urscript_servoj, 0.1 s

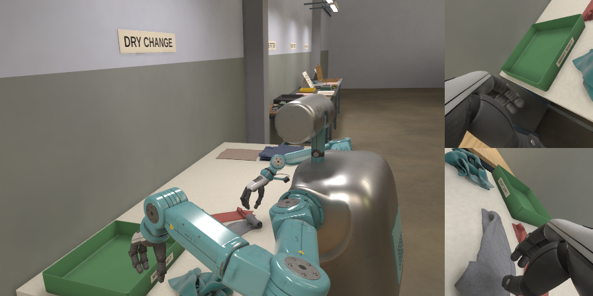R joints 63 83 -66 117 107 -36 -37, 452 -284 894, 12 17 -98, 56 80 21, 24, tips 15 27 124, 21 66 125, 4 67 125. L joints 88 115 -58 125 106 -67 2, 348 450 1060, -1 0 -100, -98 21 1, 50, tips 15 -15 125, 21 -79 125, 4 -79 125. Torso joints 247. Base. Camera -170 957 1539, 50 -82 -26, -86 -51 -5
servoj([1.0922, 1.4534, -1.1528, 2.0431, 1.8744, -0.6309, -0.6430]) # right
rq_move(190) # right
set_thumb([0.015, 0.027, 0.124]) # right
set_index([0.021, 0.066, 0.125]) # right
set_middle([0.004, 0.067, 0.125]) # right
servoj([1.5312, 2.0123, -1.0134, 2.1880, 1.8482, -1.1673, 0.0290]) # left
rq_move(123) # left
set_thumb([0.015, -0.015, 0.125]) # left
set_index([0.021, -0.079, 0.125]) # left
set_middle([0.004, -0.079, 0.125]) # left
set_torso([0.247])
set_base([0.000, 0.000, 0.0000])

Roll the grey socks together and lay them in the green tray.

servoj([1.0668, 1.4700, -1.1598, 2.0466, 1.9094, -0.5890, -0.6972]) # right
rq_move(180) # right
set_thumb([0.015, 0.024, 0.124]) # right
set_index([0.021, 0.069, 0.125]) # right
set_middle([0.004, 0.070, 0.125]) # right
rq_move(122) # left
set_middle([0.004, -0.079, 0.126]) # left
set_base([0.000, 0.000, -0.0001])
